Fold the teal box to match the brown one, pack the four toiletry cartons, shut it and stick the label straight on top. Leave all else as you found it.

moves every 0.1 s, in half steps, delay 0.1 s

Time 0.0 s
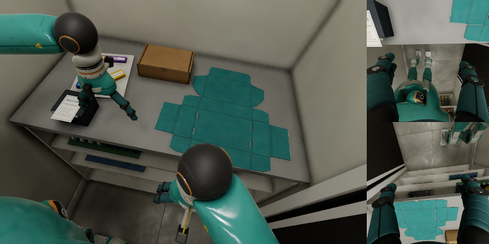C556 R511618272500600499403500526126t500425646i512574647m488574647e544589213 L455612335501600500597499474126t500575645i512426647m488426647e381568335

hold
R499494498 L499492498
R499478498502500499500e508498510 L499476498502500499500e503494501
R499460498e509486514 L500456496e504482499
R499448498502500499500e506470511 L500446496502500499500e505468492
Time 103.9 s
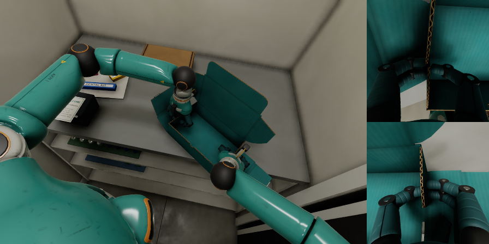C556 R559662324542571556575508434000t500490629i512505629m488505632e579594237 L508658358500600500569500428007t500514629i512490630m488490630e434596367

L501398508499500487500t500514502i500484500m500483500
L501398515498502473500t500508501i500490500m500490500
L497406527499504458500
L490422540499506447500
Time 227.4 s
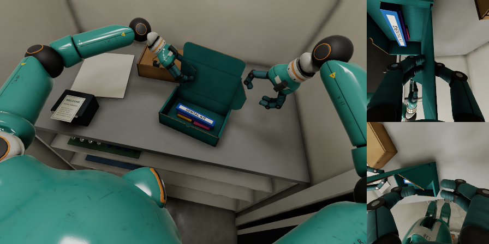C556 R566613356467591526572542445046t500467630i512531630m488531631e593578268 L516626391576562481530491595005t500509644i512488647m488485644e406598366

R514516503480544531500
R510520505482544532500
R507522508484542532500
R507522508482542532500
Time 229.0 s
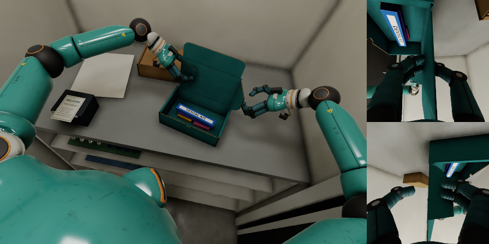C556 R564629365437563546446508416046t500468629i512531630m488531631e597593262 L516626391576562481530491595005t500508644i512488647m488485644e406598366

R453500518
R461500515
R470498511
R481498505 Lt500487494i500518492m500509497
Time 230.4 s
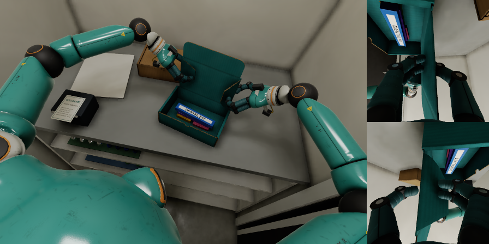C556 R551629368439562549444511417034t500474629i512526630m488525630e596593265 L516626391576562481530491595005t500509645i512488647m488486644e406598366

R479500519t500502500i500495500m500501501
R484500515t500503500i500495500
R488502513t500503500i500495500
R492502514t500504500i500495500
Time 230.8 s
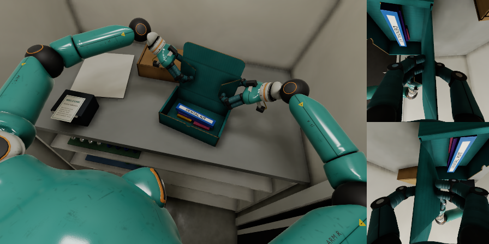C556 R547629372439562549445510417028t500476630i512520630m488524630e594593269 L516626391576562481530491595005t500509645i512488647m488486644e406598366

R494500511t500504500i500495500 Lt500492497i500513494m500505498
R495500510i500495500 Lt500491496i500515494m500506498
R495500510t500499499i500500501 Lt500489495i500516493m500508497
R497502508t500503497i500497498m500495498 Lt500487494i500517492m500509497
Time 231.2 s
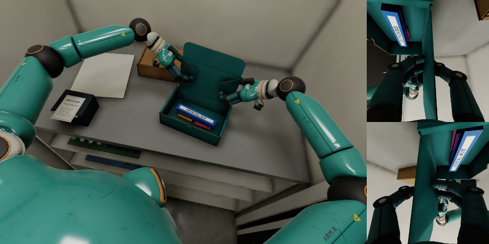C556 R546629374439562549444510417022t500480630i512515630m488525631e592593271 L516626391576562481530491595005t500509645i512488647m488486644e406598366

R498502507t500508495i500494496m500491497 Lm500508497
Rt500512493i500490494m500489495
Rt500509495i500491495m500492497
Rt500505499i500493498m500496499 Lt500490496i500515493m500506497
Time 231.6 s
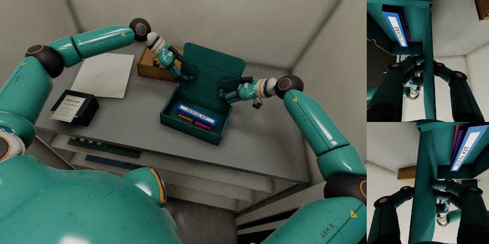C556 R545629376439562549444510417012t500486626i512512628m488518628e592593272 L516626391576562481530492595004t500509645i512488647m488486644e406598366

R500498500t500500502i500496500m500501502 Lt500492497i500513494m500504498
Rm500501502
Rt500502501i500495499m500500502
R500500500t500502500i500496499
R507500497t500501499i500499499m500499499
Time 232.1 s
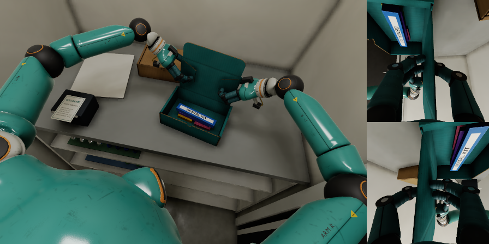C556 R545629376439562549444510418009t500487628i512510630m488515629e592593272 L516626391576562481530491595005t500509645i512488647m488486644e406598366

R516500492502498499500t500499499i500501499m500501499
R525500486t500498499i500503499m500503499
R527500486500498500500t500496500i500504500m500505500
R525498486500496500500t500496501i500505500m500504500
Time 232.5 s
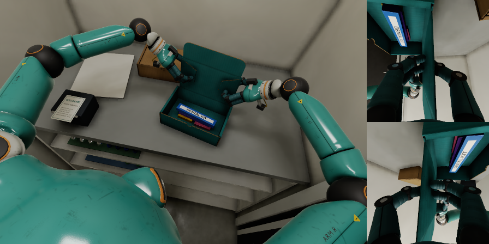C556 R549629374438562549445511417012t500485627i512512629m488517628e593594271 L516626391577562481530491595005t500509645i512489647m488486644e406598366

R524500484t500486501i500515501m500513501
R524500484501498497500t500485502i500516501m500518505
R524500484t500488502m500519506
R526498484502498499500m500515505
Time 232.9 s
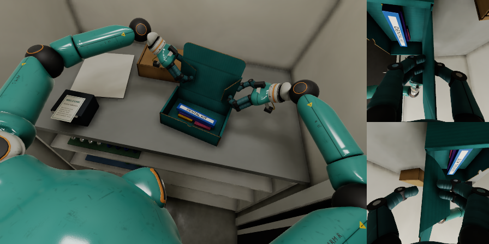C556 R554629370438562548447512416040t500472629i512526630m488531631e594594268 L516626391576562481530491595005t500509645i512489646m488486644e406598366

R526498484i500503500m500510503
R529492487t500499500m500498500
R532488490m500493498
R529486493m500490495
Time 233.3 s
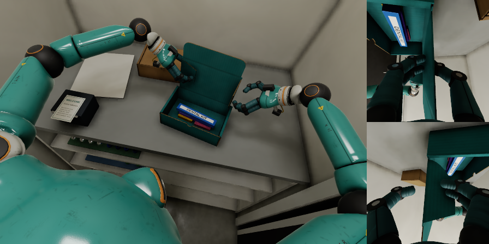C556 R561628367438562548448513416050t500468630i512530630m488541635e596594264 L516626391576562481530491595005t500509645i512489646m488486644e406598366

R522488496m500492496
R518490497
R512494498
R507496497m500499500
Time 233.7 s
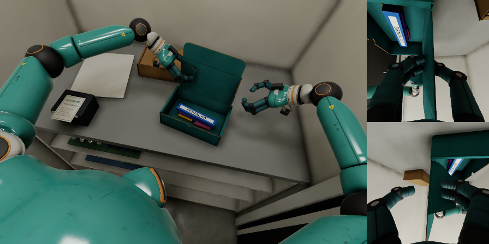C556 R566625366438562548448513416046t500468630i512531630m488532630e596593263 L516626391576562481530491595005t500509645i512489646m488486644e406598366

hold
hold
hold
R499476503498502490500 L497500499t500496498i500506497m500502499
R498452505497504480500 L494500496502498499500t500501500i500501500m500501500
